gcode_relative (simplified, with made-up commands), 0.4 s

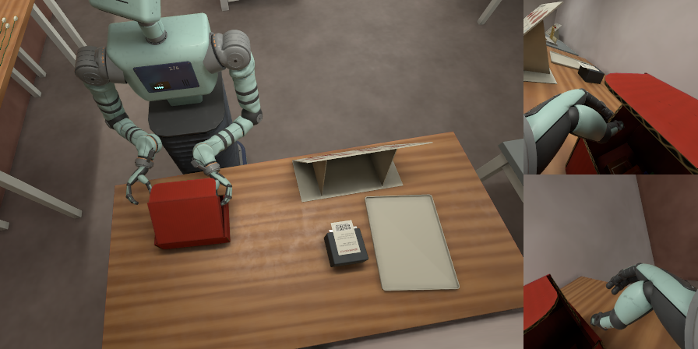R 431 -159 132, 86 32 -40, 39 -92 9, 45, tips 12 11 105, 18 69 105, 3 69 106. L 477 114 108, 91 -26 -32, -28 -96 0, 0, tips 19 -36 102, 16 -46 104, 5 -46 104. Base. Camera 838 263 1053, -43 2 -90, 12 99 -4

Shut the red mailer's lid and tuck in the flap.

T1 G91 G1 X13.1 Y-29.6 Z65.6 A-19.7 B8.7 C15.2 S63.8
T1 M100 (thumb) -0.5 -2.3 0.1
T1 M100 (index) 0.0 3.1 0.1
T1 M100 (middle) 0.0 3.0 0.0
T2 G91 G1 X0.1 Y-0.7 Z-0.1
